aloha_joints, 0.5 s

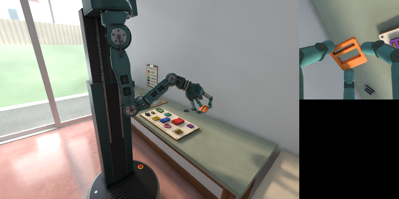R joints -67 0 129 -31 -62 -138, 312 378 144, 31 49 -82, -80 -34 -50, 50, tips 0 -34 153, 26 15 152, -31 18 153. Torso joints 648. Base. Camera 697 -277 463, -75 55 -36, 59 81 0
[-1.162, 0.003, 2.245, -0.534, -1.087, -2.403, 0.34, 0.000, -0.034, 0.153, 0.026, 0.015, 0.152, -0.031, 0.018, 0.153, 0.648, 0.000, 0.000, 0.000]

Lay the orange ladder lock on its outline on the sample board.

[-1.132, -0.071, 2.400, -0.467, -1.222, -2.535, 0.24, 0.000, -0.029, 0.151, 0.024, 0.016, 0.151, -0.025, 0.014, 0.151, 0.648, 0.000, 0.000, 0.000]
